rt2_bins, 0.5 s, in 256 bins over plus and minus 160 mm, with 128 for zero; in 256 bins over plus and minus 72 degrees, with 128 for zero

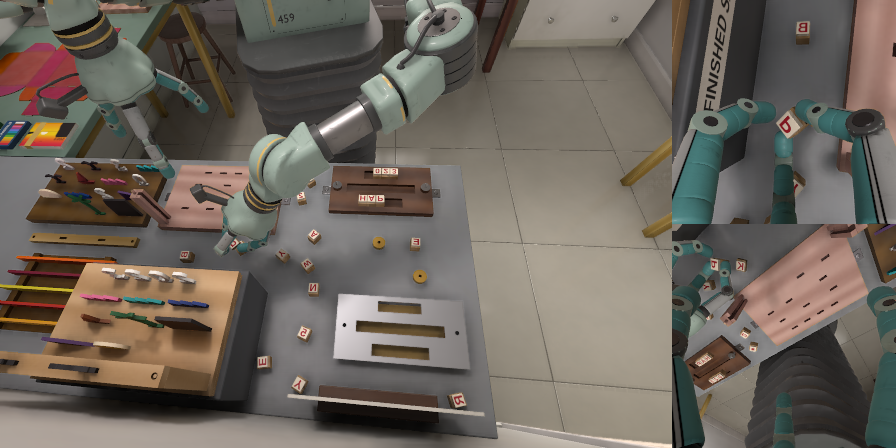R 380 -280 280, 0 0 -100, -99 -17 0, 142, tips 0 -82 147, 71 41 147, -71 41 147. L 503 -234 96, 2 -61 -79, -94 -28 19, 23, tips 0 20 146, 14 -9 145, -19 -11 147. Base. Camera 812 -42 640, -49 3 -87, 18 98 -7

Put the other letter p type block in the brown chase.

0 128 128 128 128 128 128 0 128 128 128 128 128 128 128 128 128 134 173 149 148 180 202 239 128 129 128 129 128 128 128 127 127 128 128 128
